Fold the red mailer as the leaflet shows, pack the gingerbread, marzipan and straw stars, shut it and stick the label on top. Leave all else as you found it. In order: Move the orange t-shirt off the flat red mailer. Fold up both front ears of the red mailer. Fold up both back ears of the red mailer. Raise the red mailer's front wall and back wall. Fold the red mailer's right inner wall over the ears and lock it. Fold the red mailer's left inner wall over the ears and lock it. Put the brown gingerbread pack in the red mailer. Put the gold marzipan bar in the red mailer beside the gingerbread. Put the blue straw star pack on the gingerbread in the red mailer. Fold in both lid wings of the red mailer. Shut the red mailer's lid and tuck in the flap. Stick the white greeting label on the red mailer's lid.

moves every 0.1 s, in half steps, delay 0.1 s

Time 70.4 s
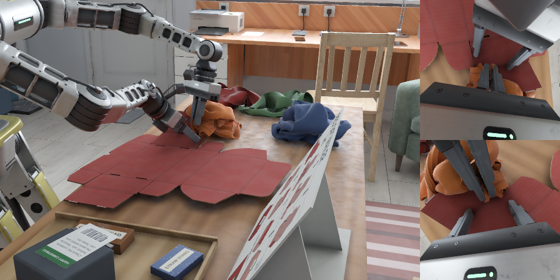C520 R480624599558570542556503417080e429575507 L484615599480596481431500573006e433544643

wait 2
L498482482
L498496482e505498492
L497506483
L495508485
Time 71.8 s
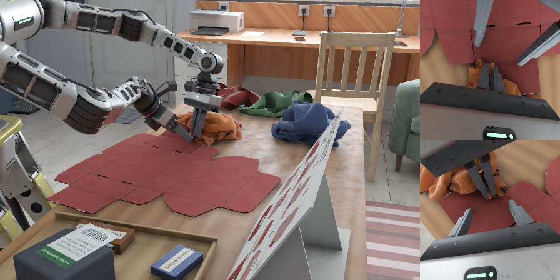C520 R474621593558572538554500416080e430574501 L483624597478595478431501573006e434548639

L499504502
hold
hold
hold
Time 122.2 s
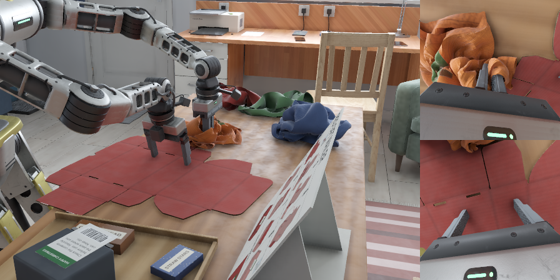C520 R468629565513597522586500449100e433569487 L494627599502600503463504407010e437546634

L492514476492480502500e503500495
L493514478493482503500e501500496
L493512478492482504500
L493512478492480504500
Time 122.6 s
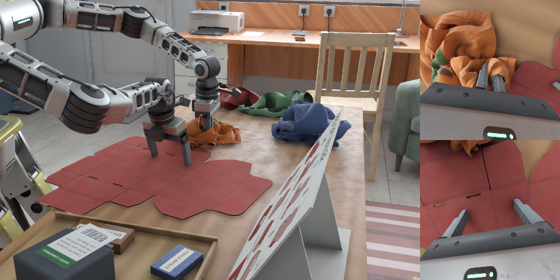C520 R468629565513597522586500449100e433569487 L494627599502600503474504404010e437545634

L494514477492472502500
L492514476492464502500
L492512476492458502500
L492512476492460502500
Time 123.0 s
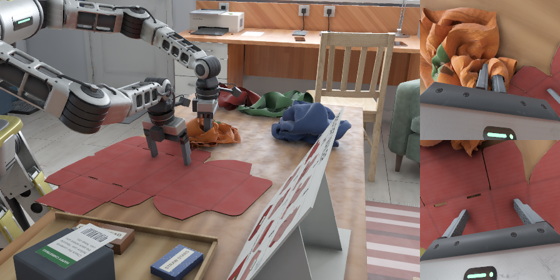C520 R468629565513597522586500449100e433569487 L494627599502600503489504401010e437545634

L494514477493468503500
L493514474492476502500
L493514474492480502500
L493514474492480502500
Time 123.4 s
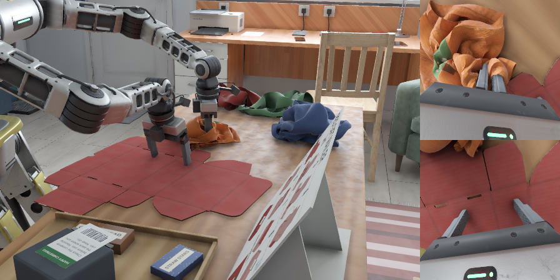C520 R468629565513597521586500449100e433569487 L494627600502600504508504400009e437545634

L494514477492480502500
L495514475492480502500
L493514474491472503500
L493514474491464503500e502502494
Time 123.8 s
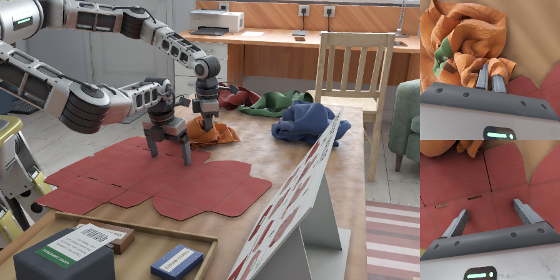C520 R468629565513597521586500449100e433569487 L494627600502600504518504402009e437545634

L493514474492468502500
R504502501500500500500 L505502503502504501500
R503502499 L504504508502514501500
L502506504
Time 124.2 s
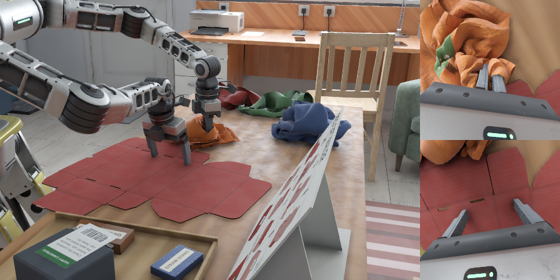C520 R468629564512597521586500449100e433569487 L494626599501600504527504404009e437545634

hold
hold
hold
L500504500
L500500500
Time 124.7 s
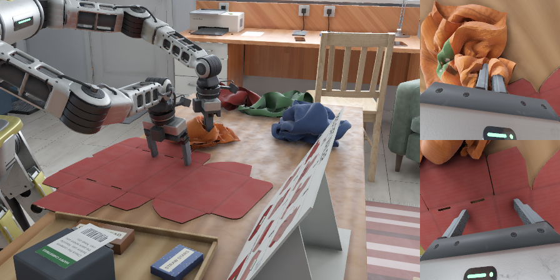C520 R468629564512597521586500449100e433569487 L494626600501600504525504403009e437544634

L500496500
L501492498
L501490498
L501490498
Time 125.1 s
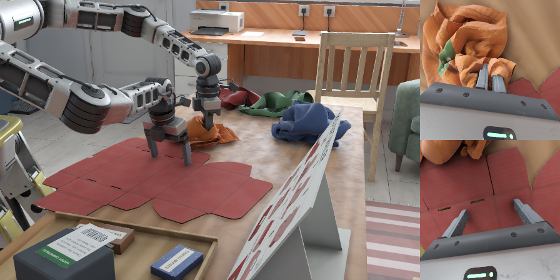C520 R468629564512597521586500449100e433569487 L494625600501600504525504403009e437544635

L501488498
L502488497
L502488497
R499502502 L502486497
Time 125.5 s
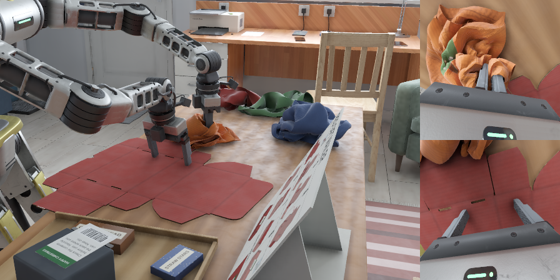C520 R469629564513597521586500449100e433569487 L494623600501600504525504403010e437543635

L503486499
L503486499
L501486498
L501486498
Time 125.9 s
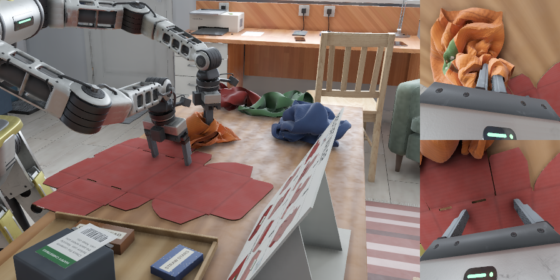C520 R469629564513597521586500449100e433569487 L494620600501600504525504403010e437542636

L501488498
L503488499
L503488499
L500486500
